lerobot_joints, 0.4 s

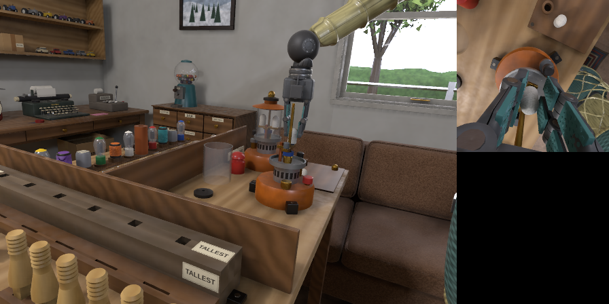R joints 152 20 35 117 -38 -56 117, 610 -74 196, -1 1 -100, -93 -38 0, 24. Torso joints 507. Camera 170 702 358, 64 -72 -27, -73 -68 5
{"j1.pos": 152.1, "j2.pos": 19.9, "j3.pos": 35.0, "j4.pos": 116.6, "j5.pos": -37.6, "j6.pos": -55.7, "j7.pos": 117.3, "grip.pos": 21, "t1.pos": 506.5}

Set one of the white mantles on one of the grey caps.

{"j1.pos": 151.8, "j2.pos": 19.6, "j3.pos": 34.6, "j4.pos": 116.9, "j5.pos": -37.8, "j6.pos": -55.0, "j7.pos": 117.4, "grip.pos": 19, "t1.pos": 506.5}
